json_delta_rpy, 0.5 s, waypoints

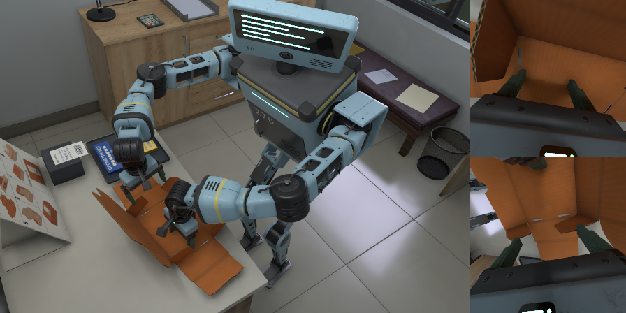R 564 -117 102, -21 0 -98, 98 0 -21, 110. L 560 53 15, 1 0 -100, 1 -100 0, 83. Base. Camera 955 610 1081, -52 -48 -71, -73 68 8

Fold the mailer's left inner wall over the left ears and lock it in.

{"right": {"position": {"x": -39.6, "y": -0.4, "z": -20.1}, "rotation": {"roll": -0.1, "pitch": -4.6, "yaw": 0.0}, "grip": 0.99}, "left": {"position": {"x": -0.2, "y": -0.1, "z": -22.0}, "rotation": {"roll": 0.2, "pitch": 0.1, "yaw": 0.0}}, "base": {"forward": 0.1, "left": 0.0, "turn_left": 0.0}}
